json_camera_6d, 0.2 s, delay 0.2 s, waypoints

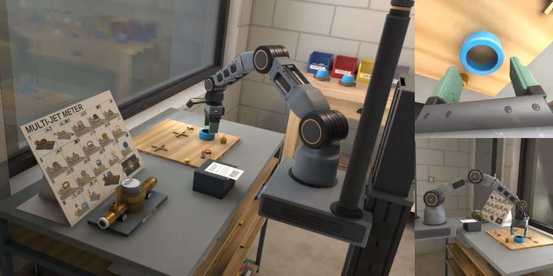R 16 -50 1756, -10 92 38, -22 -39 89, 77. Base. Camera 694, 10 -92 -38
{"arm": {"position": [0.016, -0.050, 1.756], "rotation": [-0.970, -0.006, -0.241, -0.220, -0.393, 0.893], "gripper": 0.077}, "base": [0.000, 0.000, 0.000]}

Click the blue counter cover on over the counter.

{"arm": {"position": [0.009, -0.046, 1.755], "rotation": [-0.973, -0.003, -0.233, -0.212, -0.399, 0.892], "gripper": 0.077}, "base": [0.000, 0.000, 0.000]}
